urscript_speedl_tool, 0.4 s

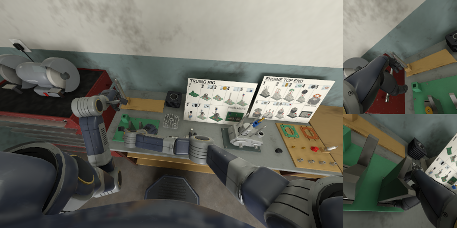R -141 691 311, 1 100 1, 41 -1 91, 43, tips 14 16 124, 24 74 125, 6 75 126, -10 40 63, -22 40 58. L -285 474 392, -4 97 23, 15 23 -96, 47, tips 15 -16 125, 23 -79 126, 6 -77 125, -10 -40 66, -22 -39 60. Base. Camera 730, 0 82 57, 100 0 0

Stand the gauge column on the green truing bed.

speedl(in_tool([0.000, 0.000, 0.000, 0.00, 0.00, 0.00]), a=5) # right
rq_move(148) # right
set_thumb([0.002, 0.003, -0.001]) # right
set_index([0.000, 0.000, 0.000]) # right
set_middle([0.000, 0.000, 0.000]) # right
set_ring([0.000, 0.000, 0.004]) # right
set_little([0.000, 0.000, 0.000]) # right
speedl(in_tool([0.000, 0.000, 0.000, 0.00, 0.00, 0.00]), a=5) # left
rq_move(66) # left
set_thumb([0.000, 0.063, -0.005]) # left
set_index([-0.021, -0.060, -0.006]) # left
set_middle([0.001, 0.073, -0.118]) # left
set_ring([0.000, 0.000, 0.000]) # left
set_little([0.000, 0.000, 0.000]) # left
set_base([0.000, 0.000, 0.000])
